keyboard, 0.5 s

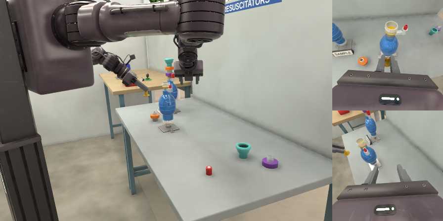R 89 174 1018, 8 64 76, 99 0 -11, 54. L -117 228 1188, 74 67 8, 10 0 -99, 14. Base. Camera 1172, -2 28 96, 100 6 0

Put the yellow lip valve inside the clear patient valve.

R> d1 L> d47 r70 w3 e2 x2
